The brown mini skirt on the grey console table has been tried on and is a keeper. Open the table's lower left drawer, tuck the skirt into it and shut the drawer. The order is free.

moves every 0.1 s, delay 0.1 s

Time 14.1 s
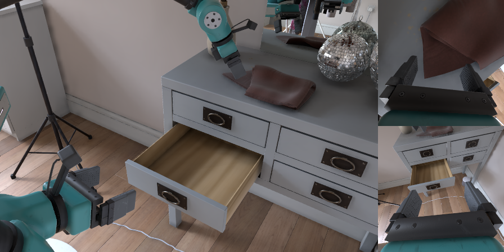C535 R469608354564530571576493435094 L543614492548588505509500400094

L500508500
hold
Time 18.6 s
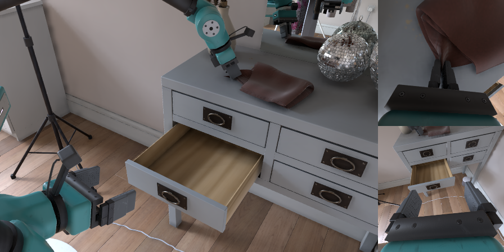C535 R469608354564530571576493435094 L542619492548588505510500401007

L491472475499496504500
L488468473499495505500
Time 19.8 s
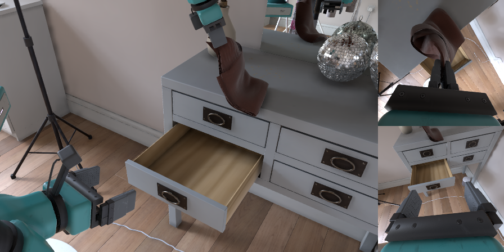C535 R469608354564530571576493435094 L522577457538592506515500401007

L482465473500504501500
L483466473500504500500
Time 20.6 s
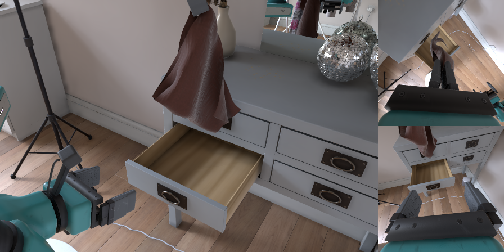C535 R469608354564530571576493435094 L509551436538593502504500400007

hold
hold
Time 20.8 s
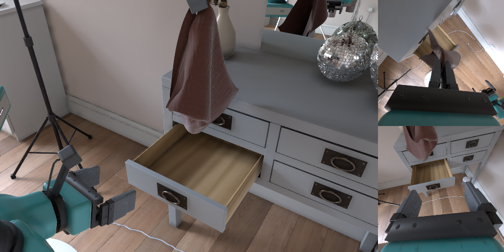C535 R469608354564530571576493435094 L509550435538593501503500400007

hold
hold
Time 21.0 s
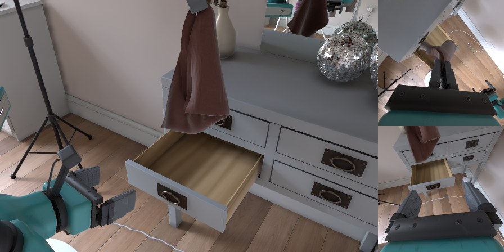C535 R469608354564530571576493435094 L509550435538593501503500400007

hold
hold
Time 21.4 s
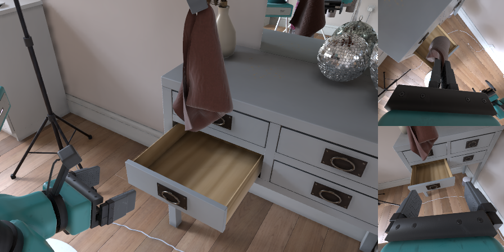C535 R469608354564530571576493435094 L509550435538593501504500400007

hold
hold
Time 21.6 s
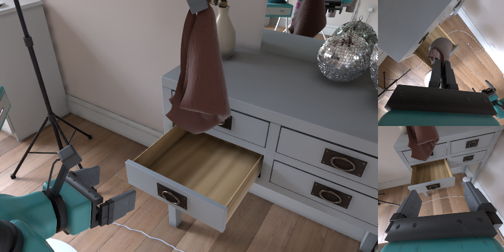C535 R469608354564530571576493435094 L509550435538593501503500400007

hold
hold
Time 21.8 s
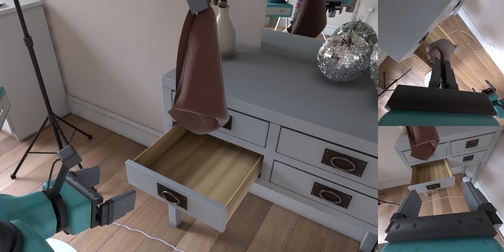C535 R469608354564530571576493435094 L509550435538593501503500400007

hold
hold
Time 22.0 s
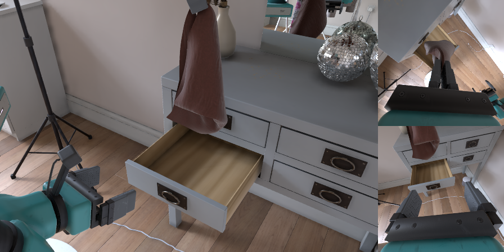C535 R469608354564530571576493435094 L509550435538593501503500400007

hold
hold
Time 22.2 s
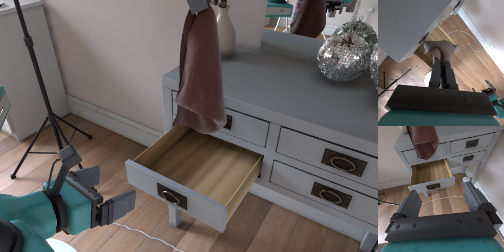C535 R469608354564530571576493435094 L509550435538593501503500400007

hold
hold
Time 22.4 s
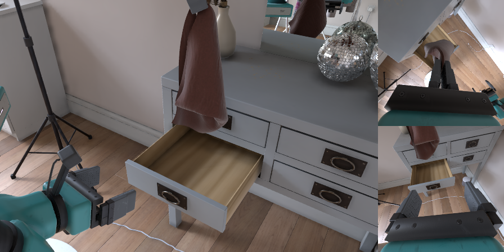C535 R469608354564530571576493435094 L509550435538593501503500400007

hold
hold
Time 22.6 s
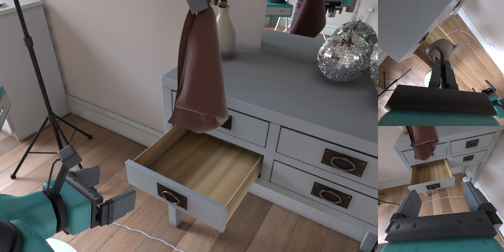C535 R469608354564530571576493435094 L509550435538593501503500400007

hold
hold
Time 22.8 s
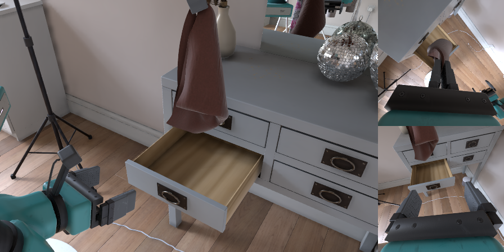C535 R469608354564530571576493435094 L509550435538593501503500400007

hold
hold
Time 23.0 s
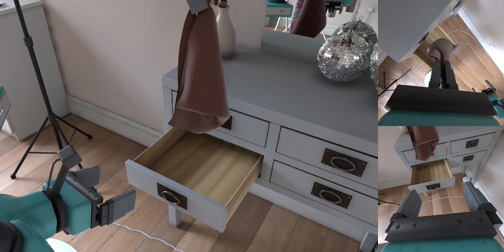C535 R469608354564530571576493435094 L509550435538593501503500400007

hold
hold
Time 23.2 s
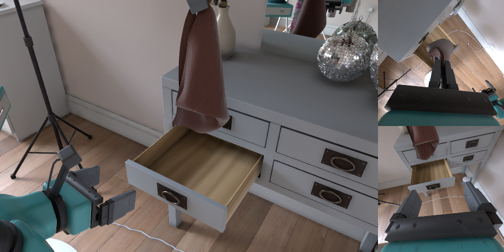C535 R469608354564530571576493435094 L509550435538593501503500400007

hold
hold
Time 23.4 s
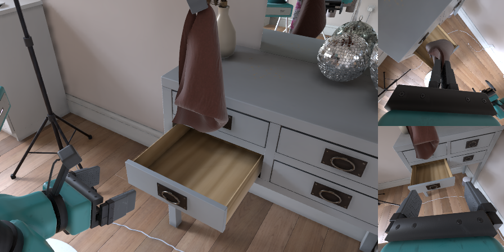C535 R469608354564530571576493435094 L509550435538593501503500400007

hold
hold
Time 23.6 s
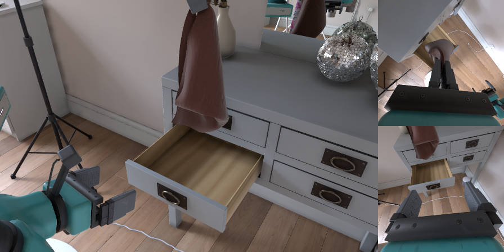C535 R469608354564530571576493435094 L509550435538593501503500400007

hold
hold
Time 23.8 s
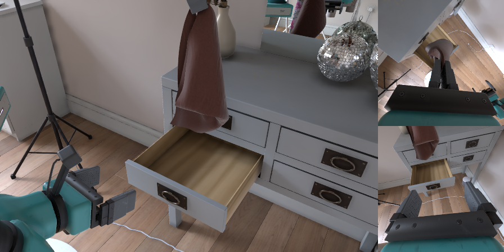C535 R469608354564530571576493435094 L509550435538593501503500400007

hold
hold
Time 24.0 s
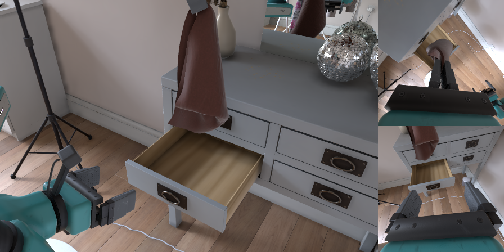C535 R469608354564530571576493435094 L509550435538593501503500400007

hold
hold
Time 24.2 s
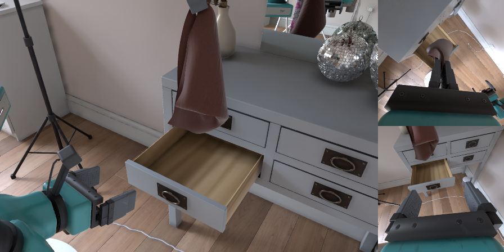C535 R469608354564530571576493435094 L509550435538593501503500400007

hold
hold
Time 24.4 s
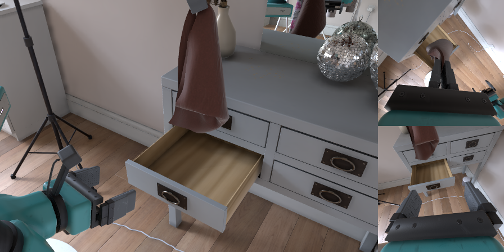C535 R469608354564530571576493435094 L509550435538593501503500400007

hold
hold
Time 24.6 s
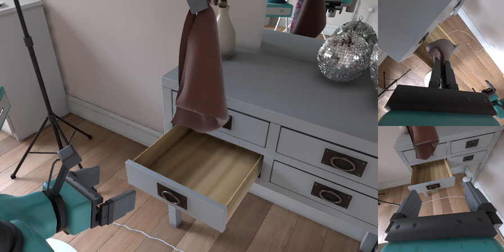C535 R469608354564530571576493435094 L509550435538593501503500400007

hold
hold
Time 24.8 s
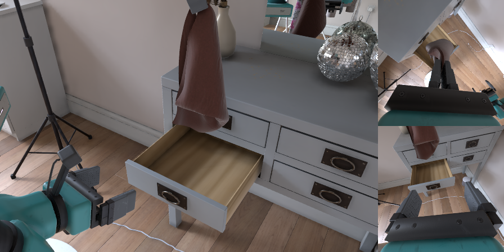C535 R469608354564530571576493435094 L509550435538593501503500400007

hold
hold
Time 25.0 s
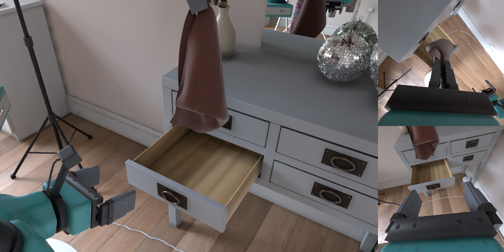C535 R469608354564530571576493435094 L509550435538593501503500400007

hold
hold
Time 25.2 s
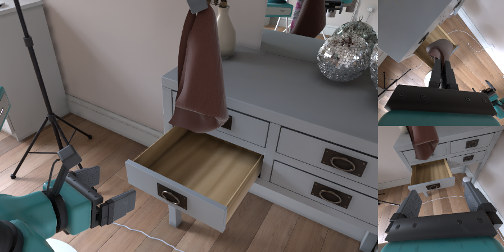C535 R469608354564530571576493435094 L509550435538593501503500400007

hold
hold
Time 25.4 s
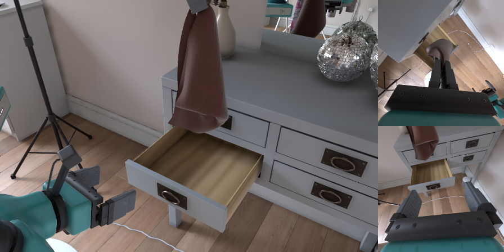C535 R469608354564530571576493435094 L509550435538593501503500400007

L506509501
L513520502
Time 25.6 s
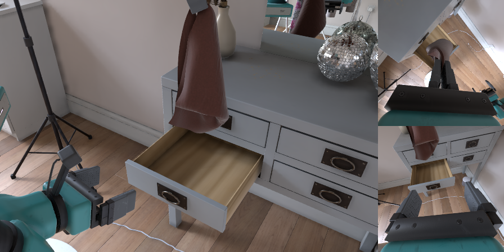C535 R469608354564530571576493435094 L509550435538593501503500400007

L519532503500499500500
L520537503
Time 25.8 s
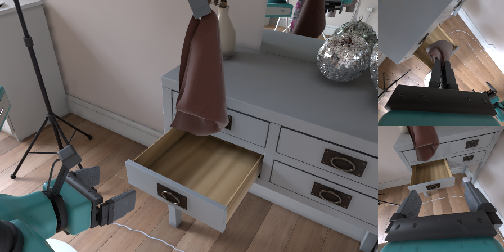C535 R469608354564530571576493435094 L510553436538593501504500400007

L519542502
L517544502
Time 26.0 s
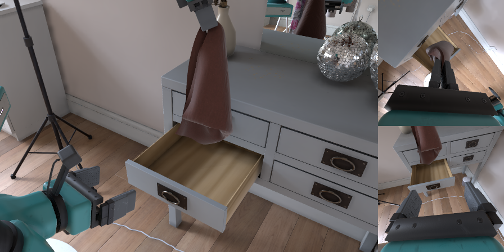C535 R469608354564530571576493435094 L516562437538593501504500400007

L513546502
L510548501
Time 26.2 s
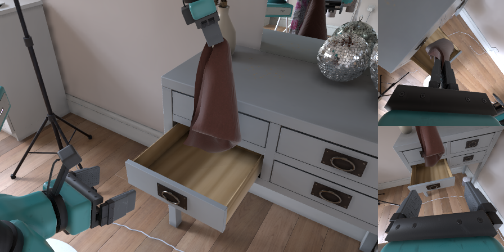C535 R469607354564530571576493435094 L520572437538593501504500400007

L506550500
L503550499
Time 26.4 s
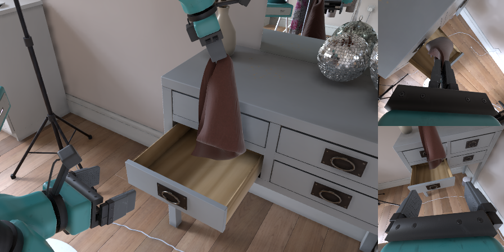C535 R469608354564530571576493435094 L522582437538593501505500400007

L499550500
L495552502500499500500
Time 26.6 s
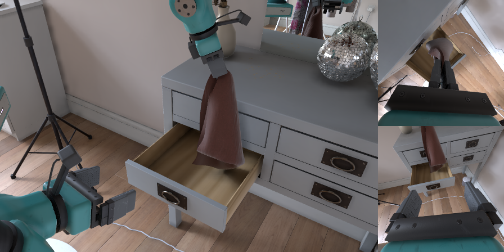C535 R469608354564530571576493435094 L523593437538593501505500400007

L491550504
L489547505
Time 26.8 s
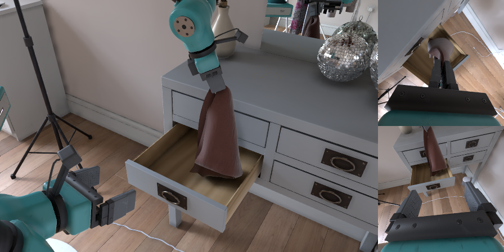C535 R469608354564530571576493435094 L522602437538593502505500400007

L485546508500499500500
L482543510
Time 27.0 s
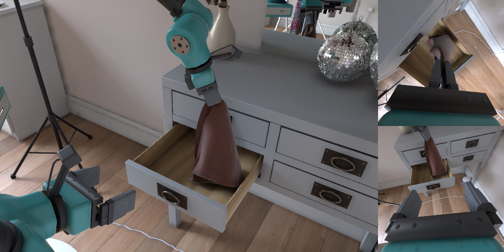C535 R469608354564530571576493435094 L519615439538593502505500400007

L479541510500499500500
L478539512500498500500
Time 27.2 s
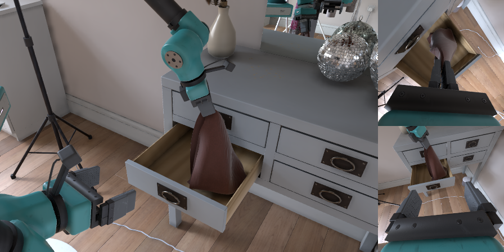C535 R469608354564530571576493435094 L516625441538593502506500400007

L477540513500498500500
L477539512500498500500
